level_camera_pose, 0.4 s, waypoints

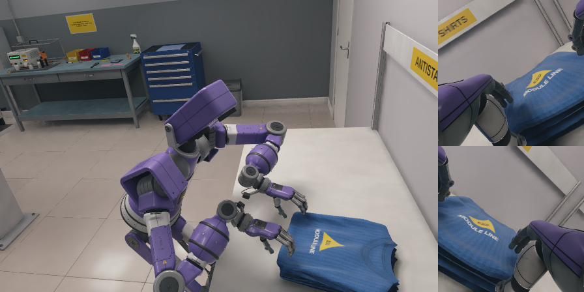R 114 832 808, 39 90 -17, 83 -43 -37, 63, tips 15 8 124, 21 86 125, 4 85 125, -12 86 121. L 190 833 982, 39 90 -17, -83 43 36, 63, tips 15 -8 124, 21 -86 125, 4 -85 125, -12 -86 122. Base. Camera 939, -5 46 89, 99 11 0
R529708452539590483583457463063t500500500i500500500m500500500r500500500 L548708496539590483417543536063t500500500i500500500m500500500r500500500 B500500500

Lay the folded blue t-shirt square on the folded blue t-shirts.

R526687442521597490589477461063 L553687505522597491411524539064t500501500
